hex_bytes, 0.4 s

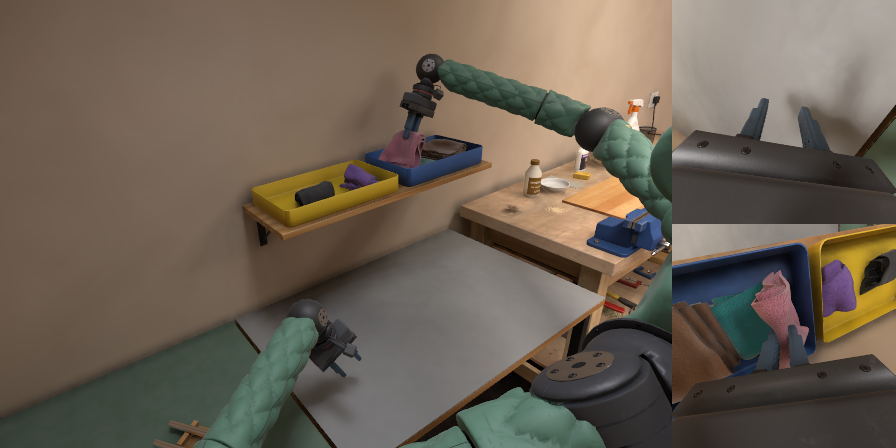R 206 361 1366, -35 91 -24, -74 -42 -52, 13. L -18 775 822, 40 88 26, -74 47 -48, 43. Camera 856, -3 43 90, 100 6 0

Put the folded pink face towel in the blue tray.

7FD63F85E75380B806E968007FC8018008008009CD
